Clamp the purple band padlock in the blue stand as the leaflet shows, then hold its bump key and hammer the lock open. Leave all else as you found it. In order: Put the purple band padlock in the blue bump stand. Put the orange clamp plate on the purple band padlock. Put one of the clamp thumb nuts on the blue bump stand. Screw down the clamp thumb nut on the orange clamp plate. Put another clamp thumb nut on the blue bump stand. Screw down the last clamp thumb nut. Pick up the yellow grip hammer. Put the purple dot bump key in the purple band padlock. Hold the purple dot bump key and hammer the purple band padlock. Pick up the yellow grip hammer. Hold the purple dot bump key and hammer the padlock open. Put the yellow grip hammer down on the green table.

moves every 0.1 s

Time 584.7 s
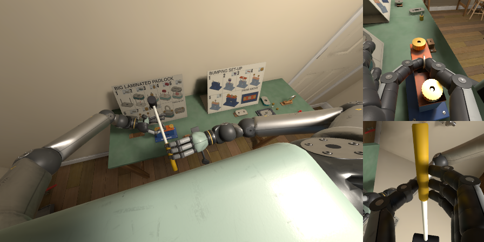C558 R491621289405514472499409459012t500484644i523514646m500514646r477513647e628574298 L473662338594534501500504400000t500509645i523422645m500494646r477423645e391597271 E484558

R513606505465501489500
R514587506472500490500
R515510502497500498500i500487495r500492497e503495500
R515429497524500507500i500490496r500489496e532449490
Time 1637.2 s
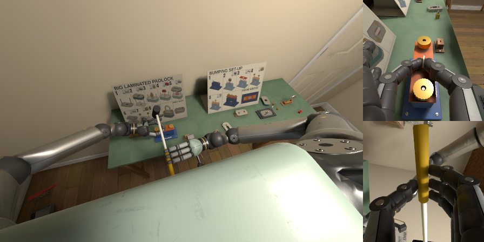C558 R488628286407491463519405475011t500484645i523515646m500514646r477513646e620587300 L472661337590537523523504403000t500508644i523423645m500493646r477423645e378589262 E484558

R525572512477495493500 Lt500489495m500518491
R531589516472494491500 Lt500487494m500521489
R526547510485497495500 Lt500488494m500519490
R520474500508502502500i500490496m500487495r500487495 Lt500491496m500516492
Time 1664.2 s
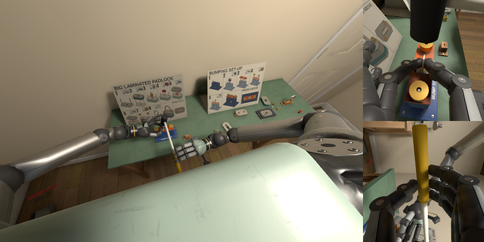C558 R495644290408499461505401491012t500484645i523514646m500514646r477513646e619587301 L472659337587537532533504406000t500508644i523423645m500493646r477423646e375590257 E484558

hold
hold
Rr500490496
L499498499
hold
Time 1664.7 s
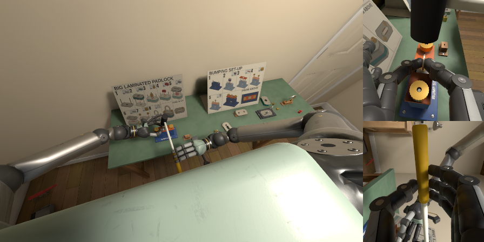C558 R495644290408499461505401491012t500484645i523514646m500514646r477513646e619587301 L472659337587537532533504406000t500508644i523423645m500493646r477423646e375590257 E484558

hold
hold
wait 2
L500498499
hold
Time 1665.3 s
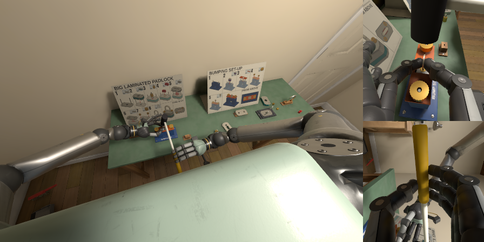C558 R495644290408499461505401491012t500484645i523514646m500514646r477513646e619587301 L472659337587537532533504406000t500508644i523423645m500493646r477423646e375590257 E484558

hold
hold
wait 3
L500498498
hold
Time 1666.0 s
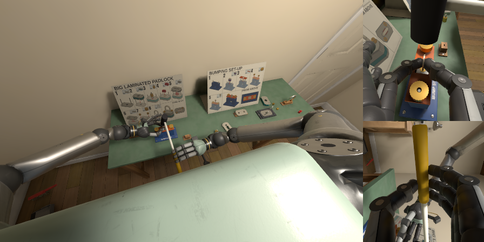C558 R495644290408499461505401491012t500484645i523514646m500514646r477513646e619587301 L472659337587537532533504406000t500508644i523423645m500493646r477423646e375590256 E484558

hold
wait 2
L500498499
hold
hold
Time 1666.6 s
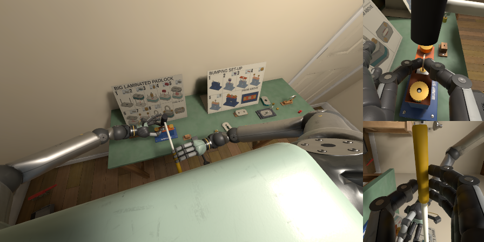C558 R495644290408499461505401491012t500484645i523514646m500514646r477513646e619587301 L472658337587537532533504406000t500508644i523423645m500494646r477423646e375590256 E484558

hold
L500500499
hold
hold
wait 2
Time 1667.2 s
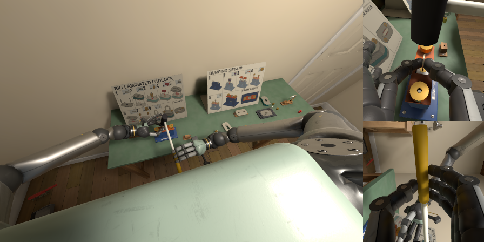C558 R495644290408499461505401491012t500484645i523514646m500514646r477513646e619587302 L472659337587537532533504406000t500508644i523423645m500494646r477423646e375590257 E484558

L500501498
hold
L500501499t500491496m500517492r500499499
Lt500492497m500515493r500499500
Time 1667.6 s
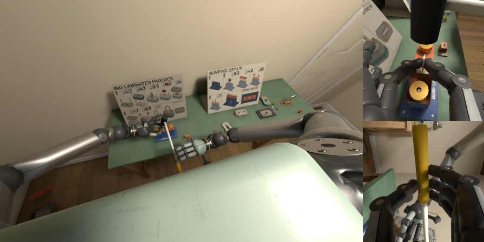C558 R495644290408499461505401491012t500484645i523514646m500514646r477513646e619587302 L472659337587537532533504406000t500508644i523423645m500494646r477423645e375590257 E484558

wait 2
L500500499
hold
L500500499
hold
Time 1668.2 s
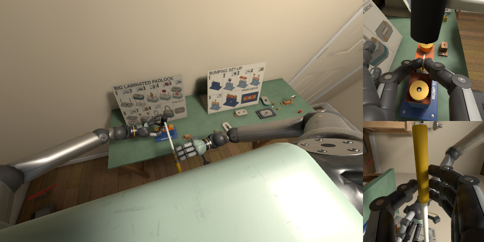C558 R495644290408499461505401491012t500484645i523514646m500514646r477513646e619587302 L472659337587537532533504406000t500508644i523423645m500493646r477422646e375590257 E484558

hold
L500500499
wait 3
L500500499
L500501499
hold
Lt500491496m500517492
Lt500489494m500520489
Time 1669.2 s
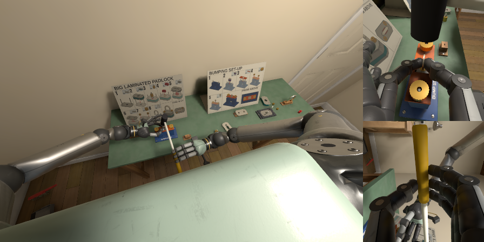C558 R495644290408499461505401491012t500484645i523514646m500514646r477513646e619587302 L472660337587537532533504406000t500508644i523423645m500494646r477422646e375590257 E484558

Lt500487493m500523487
Lt500484491m500527483
Lt500482490m500530480
Lt500481489m500531479
Lt500481490
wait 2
L500501498
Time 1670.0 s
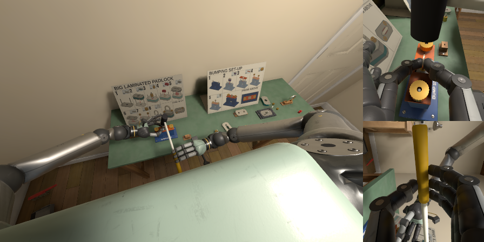C558 R495644290408499461505401491012t500484645i523514646m500514646r477513646e619587302 L472660337587537532533504406000t500507644i523423645m500494646r477422646e376590257 E484558

hold
hold
L499502499
hold
